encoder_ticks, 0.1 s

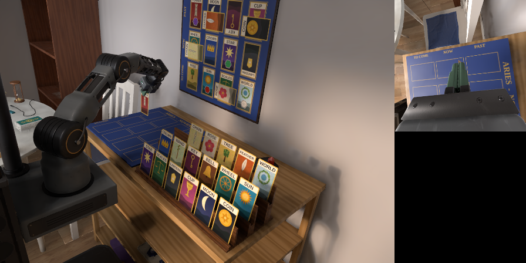R joints -26 53 55 42 62 99, 594 385 162, -4 64 -77, 100 1 -5, 0. Torso joints 432. Base. Camera -162 -832 635, 62 65 -44, 75 -66 6
1752,2650,2676,2530,2752,3179,0,432,0,0,2048

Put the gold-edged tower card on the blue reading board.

1735,2709,2614,2529,2740,3196,1,432,0,0,2048
